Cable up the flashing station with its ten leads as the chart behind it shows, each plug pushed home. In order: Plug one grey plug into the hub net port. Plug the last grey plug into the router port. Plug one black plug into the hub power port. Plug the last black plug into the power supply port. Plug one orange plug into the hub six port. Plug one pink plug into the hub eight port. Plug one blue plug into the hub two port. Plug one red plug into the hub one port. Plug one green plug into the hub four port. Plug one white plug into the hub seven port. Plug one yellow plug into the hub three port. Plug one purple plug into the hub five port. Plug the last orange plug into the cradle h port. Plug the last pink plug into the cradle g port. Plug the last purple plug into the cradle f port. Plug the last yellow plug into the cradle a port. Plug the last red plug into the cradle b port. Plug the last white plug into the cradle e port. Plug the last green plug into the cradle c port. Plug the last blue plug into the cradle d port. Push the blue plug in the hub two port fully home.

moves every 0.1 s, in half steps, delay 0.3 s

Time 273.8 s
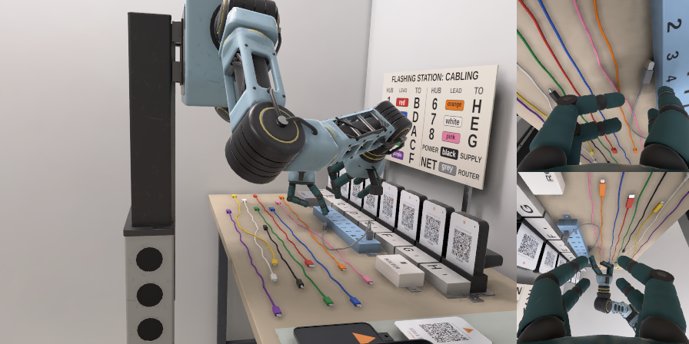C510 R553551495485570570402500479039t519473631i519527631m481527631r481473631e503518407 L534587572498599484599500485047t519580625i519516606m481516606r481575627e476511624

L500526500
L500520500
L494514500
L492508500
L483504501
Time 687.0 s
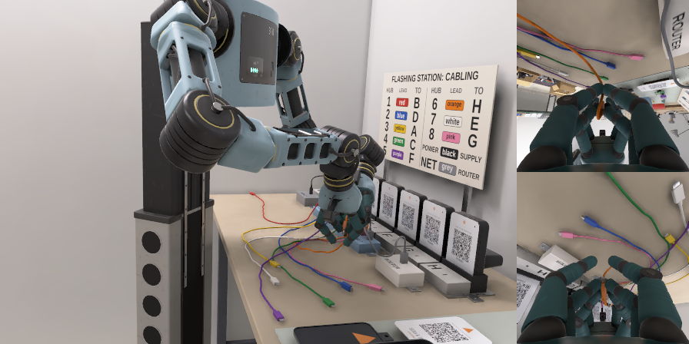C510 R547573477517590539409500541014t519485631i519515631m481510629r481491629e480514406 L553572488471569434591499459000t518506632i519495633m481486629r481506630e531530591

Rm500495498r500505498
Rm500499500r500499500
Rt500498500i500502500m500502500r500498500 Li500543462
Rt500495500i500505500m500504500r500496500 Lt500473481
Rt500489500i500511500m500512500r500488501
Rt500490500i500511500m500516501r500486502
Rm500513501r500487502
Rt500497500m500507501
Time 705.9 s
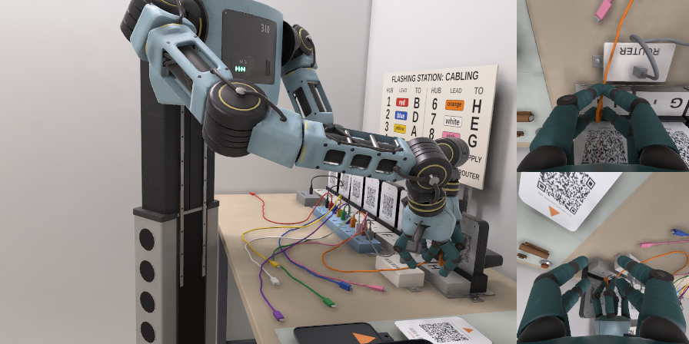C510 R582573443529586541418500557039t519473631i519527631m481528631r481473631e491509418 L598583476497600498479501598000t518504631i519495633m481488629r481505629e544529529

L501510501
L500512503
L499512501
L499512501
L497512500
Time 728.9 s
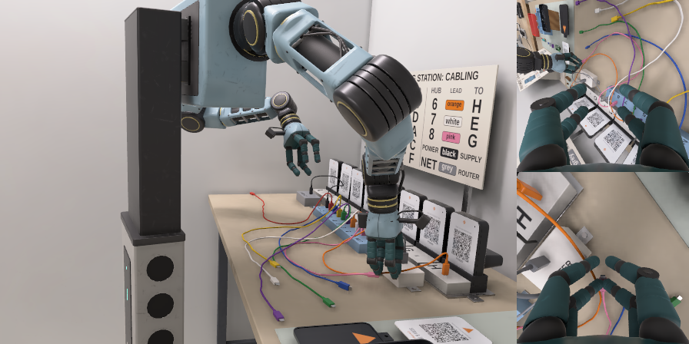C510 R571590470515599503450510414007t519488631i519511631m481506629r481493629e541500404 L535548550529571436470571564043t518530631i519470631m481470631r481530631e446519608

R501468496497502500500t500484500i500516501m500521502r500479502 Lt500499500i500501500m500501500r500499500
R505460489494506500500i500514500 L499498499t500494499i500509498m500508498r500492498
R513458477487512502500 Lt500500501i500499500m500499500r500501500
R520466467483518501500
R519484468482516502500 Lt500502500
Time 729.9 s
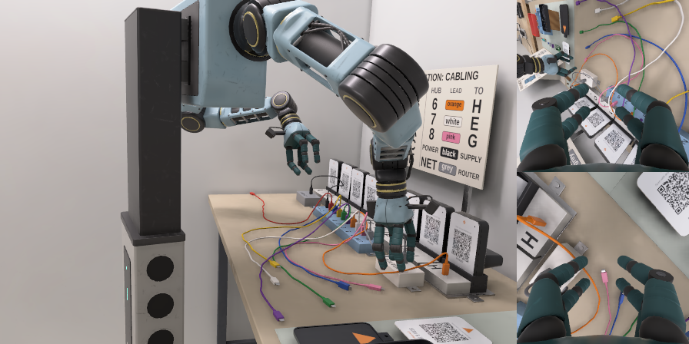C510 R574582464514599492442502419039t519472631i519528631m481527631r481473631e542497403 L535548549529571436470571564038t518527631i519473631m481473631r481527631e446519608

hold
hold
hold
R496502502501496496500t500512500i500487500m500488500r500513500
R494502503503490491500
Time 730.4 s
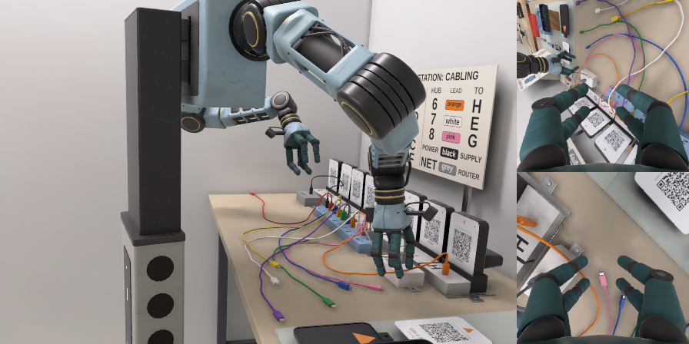C510 R574586464514599490440500420040t519472631i519528631m481527631r481473631e542500404 L535548549529571436471571564038t518527631i519473631m481473631r481527631e446519608

R489504506505482486500t500513500i500487500m500487500r500513500
R486504509509474481500t500505499i500493498m500493498r500507498
R483510509511472480500t500513494i500480491m500480491r500520491
R485516508509476481500t500504499i500494498m500494498r500507498
R489524506507484487500t500511496i500485493m500485493r500516493
R493530504t500497503i500506504m500505503r500495503
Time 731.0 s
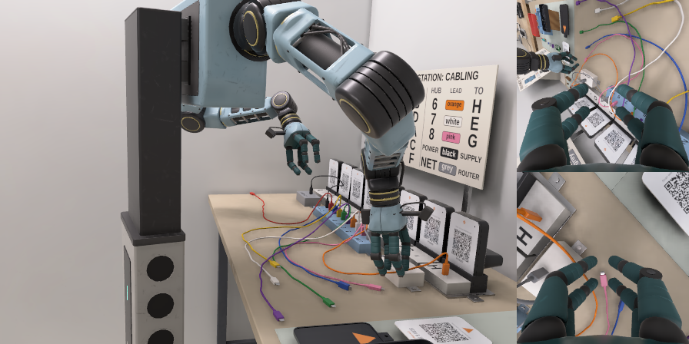C510 R573586465521598494447506415013t519486631i519515631m481515631r481486631e541499403 L535548549529571436471571564038t518527631i519473631m481473631r481527631e446519608

R497532503t500502499i500496499m500495499r500505498
R497530500t500496502i500506503m500505503r500494503
R497526500
R497522500
R499518499
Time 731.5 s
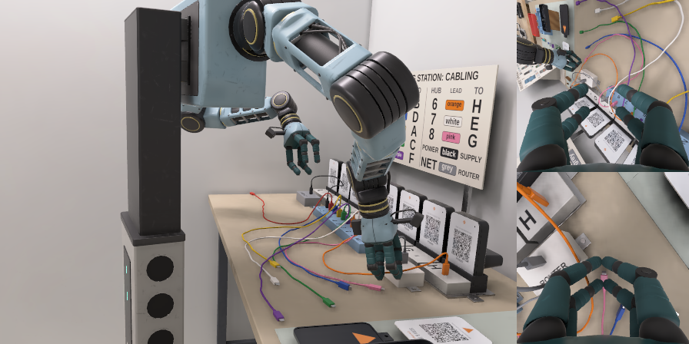C510 R571591467529596501458514410000t519491630i519507629m481508629r481493629e539500402 L535548549529571436470571564038t518527631i519473631m481473631r481527631e446519608

R499512499
R499508499
hold
hold
hold
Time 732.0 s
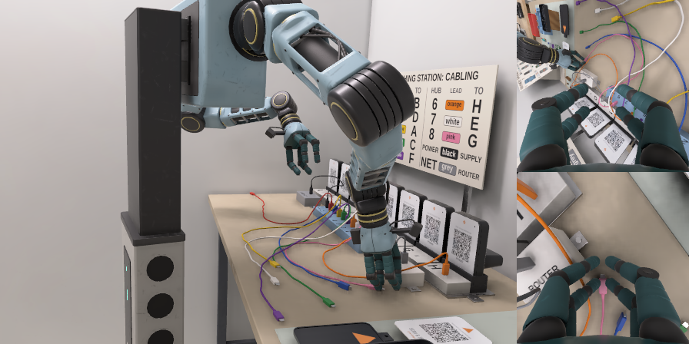C510 R571596467529596501458514410006t519489631i519511631m481511631r481489631e539502404 L535548549529571436471571564038t518527631i519473631m481473631r481527631e446519608

Rm500485493r500515493
hold
Rm500485493
Rm500485492r500511495
Rm500485492
hold
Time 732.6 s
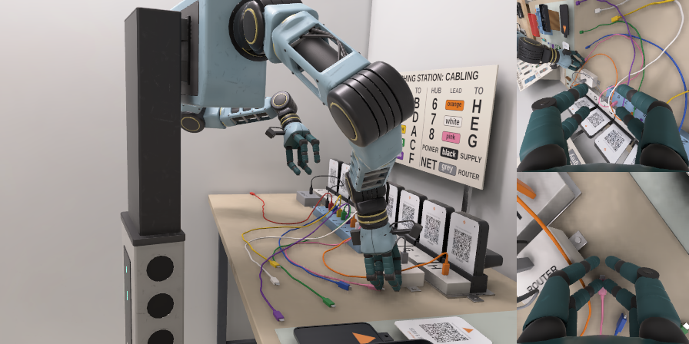C510 R571596467529596501458514410006t519489631i519511631m481506628r481493629e539502404 L535548549529571436471571564038t518527631i519473631m481473631r481527631e446519608

Rm500486492
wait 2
R497494500 Lt500503500i500497500m500497500r500503500
R497486500
R497474503500500500500
R497464506501502501500
R492458517503504506500
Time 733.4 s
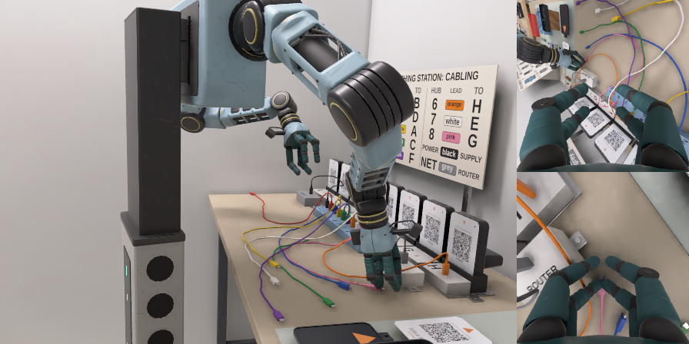C510 R571596467529596501458514410006t519489631i519511631m481505628r481492630e539502404 L535548549529571436471571564039t518528631i519472631m481473631r481528631e446519608

R488458527507508510500
R483458539509512514500
R483460544512514517500
R480460547512516517500
R479460549513516518500
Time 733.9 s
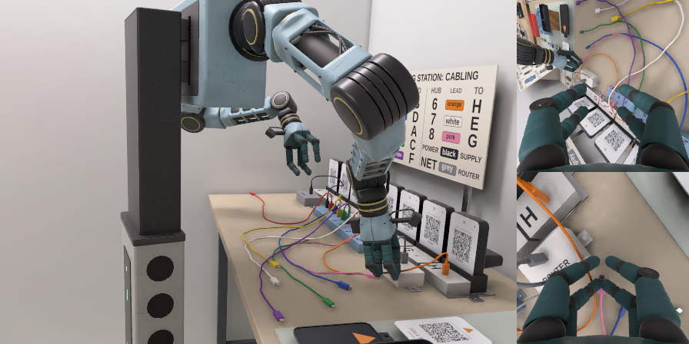C510 R570589469527596502456514411007t519489631i519511631m481504628r481492630e540500403 L535548549529571436471571564043t518530631i519470631m481470631r481530631e446519608

R479460549512516517500
R479462549513516518500
R480464550515518519500
R480468550515520522500
R479476549518522525500
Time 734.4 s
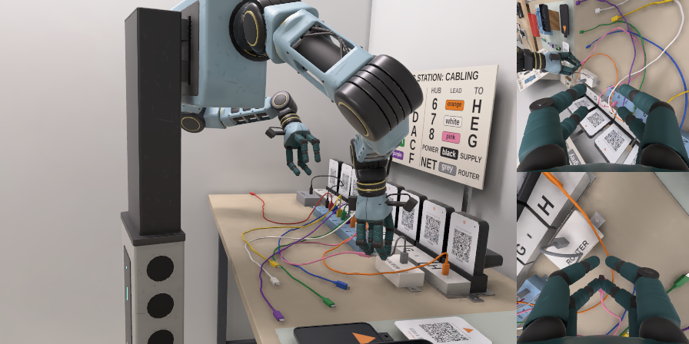C510 R567581478516598508445516418007t519488631i519511631m481504627r481491630e542500404 L535548549529571436471571564043t518530631i519470631m481470631r481530631e446519608

R479482549521526528500 L499500499
R480486550524528530500 L504504484
R480488550524530533500 L512512464
R482490549524530533500 L525522433
R480492547524530533500 L534532408
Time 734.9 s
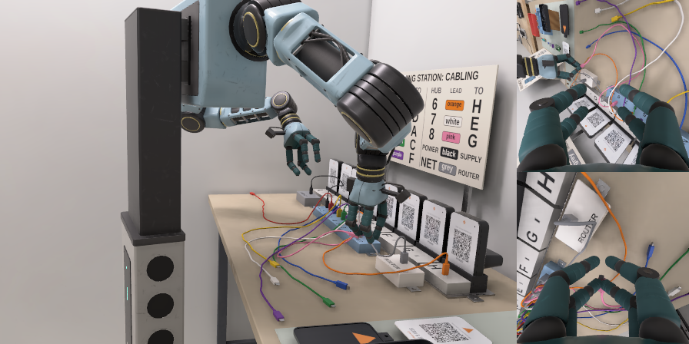C510 R563576488503598517432515428007t519488631i519511631m481504627r481491630e543503407 L535548549529571436470571564043t518530631i519470631m481470631r481530631e446519608

R480492547524530533500 L540536393500500497500
R480492545522530532500 L542538388
R483492539519526526500 L539536405
R485494530515520519500 L534534428
R491496519510512512500 L525526455
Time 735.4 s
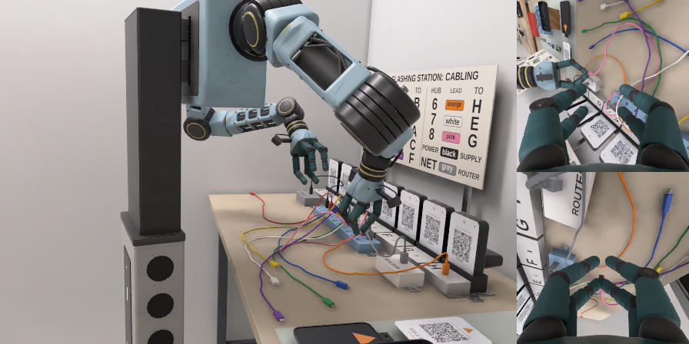C510 R559574499486593534416507446007t519488631i519511631m481504627r481491630e543506409 L540553537529571435471571564044t518530631i519470631m481470631r481530631e454526601

L518520475
L510510490
hold
hold
hold
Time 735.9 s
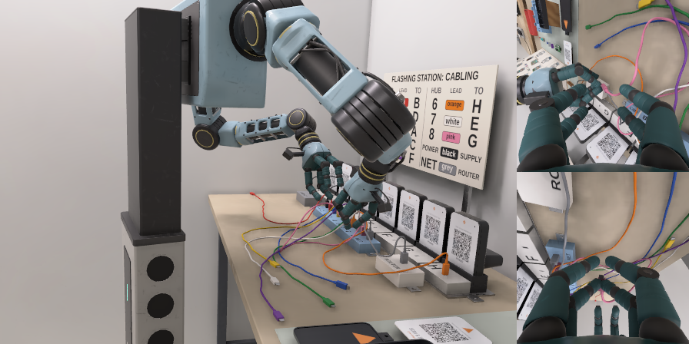C510 R556573505479587545409500458007t519488631i519511631m481504627r481491630e542508410 L547559522529570435471571564044t518530631i519470631m481470631r481530631e462531592

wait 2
L500506497496496502500t500495500i500505500m500504500r500496500
L503512494489492503500
L505522489479488505500m500504500r500496500
L505530486470484505500t500495500i500505500m500504500r500496500
L508534483465482508500i500505500m500504500r500496500
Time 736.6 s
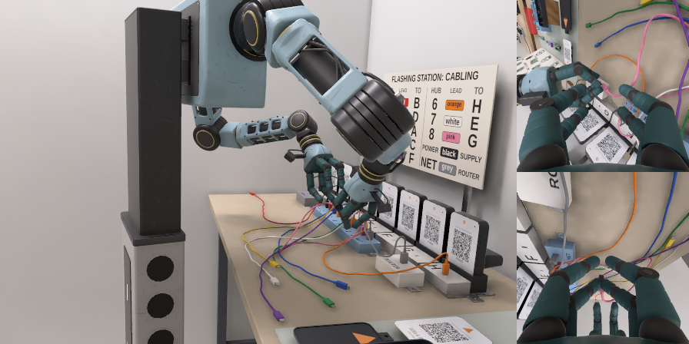C510 R556573505479587545409500458007t519488631i519511631m481504627r481491630e542508410 L548560522530570435470572563040t518528631i519472631m481472631r481529631e463531591

L509536481462480508500t500496500i500505500m500504500r500496500
L506536479465482508500t500496500i500505500m500504500r500496500
L504532479469484507500t500496500i500505500m500504500r500496500
L496522477479488505500t500496500i500505500m500504500r500496500
L492514476t500496500i500505500m500504500r500496500
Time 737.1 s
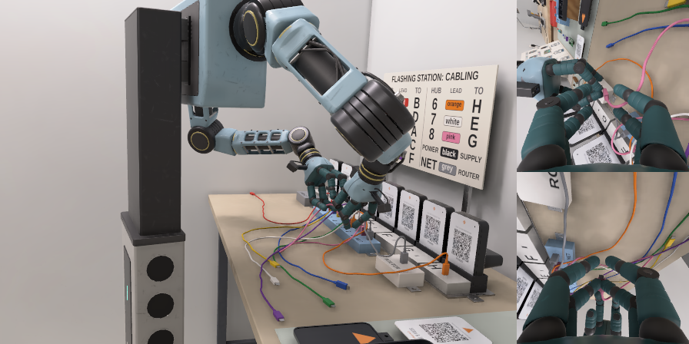C510 R556573505479587545409500458007t519488631i519511631m481504627r481491630e542508410 L550566518534557425460581543026t518521631i519479631m481477631r481523631e459533587

L491506480t500496500i500505500m500504500r500496500
L490502485t500496500i500505500m500504500r500496500
L493500490499500499500t500496500i500505500m500504500r500496500
Lt500496500i500505500m500504500r500496500
Lt500496500i500505500m500504500r500496500
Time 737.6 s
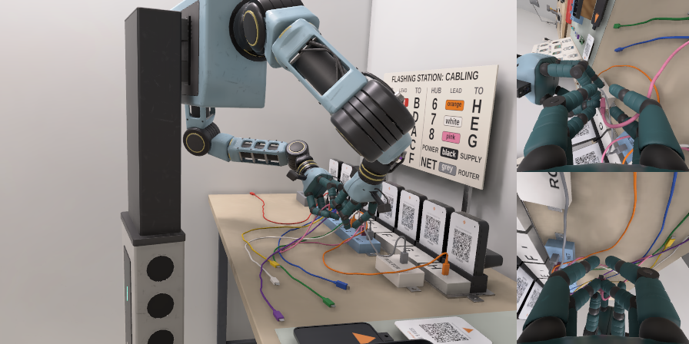C510 R556573505479587545409500458007t519488631i519511631m481504627r481491630e542508410 L549570514537549421455584531013t518515631i519486631m481483631r481517631e457535582

Lt500496500i500505500m500499500r500501500
Lt500496500i500505500
Lt500496500i500505500
Lt500496500i500505500
Lt500495500i500505500
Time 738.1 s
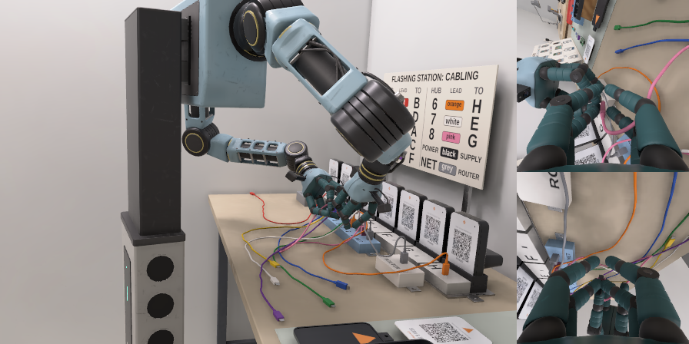C510 R556573505479587545409500458007t519488631i519511631m481504627r481491630e542508410 L549570513538548421456584530000t518509631i519493631m481487631r481514631e456535581

Lt500494499i500506499
Lt500493499
Lt500494498i500509496m500505499r500495499
Lt500486492i500523487m500519492r500481492
Lt500477485i500536474m500532482r500468482
Lt500471479i500543463m500536474r500464474
Lm500534475r500466475
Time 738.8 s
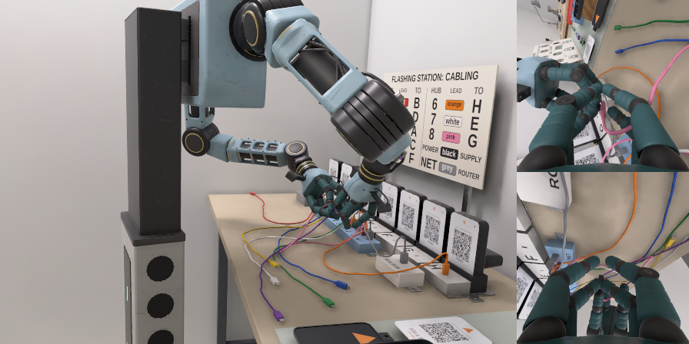C510 R556573505479587545409500458007t519488631i519511631m481504627r481491630e542508410 L549570513538548421456584530000t518505632i519494633m481487630r481514630e456535581

hold
Rm500494497r500506497 Lt500473481
Rm500501500r500501500
Rt500498500i500502500m500503500r500497500
Rt500486500i500515500m500518502r500484500
Rt500484500i500516500m500520503r500482500
Rm500518503
Rm500511502r500492500
Ri500503500m500507501
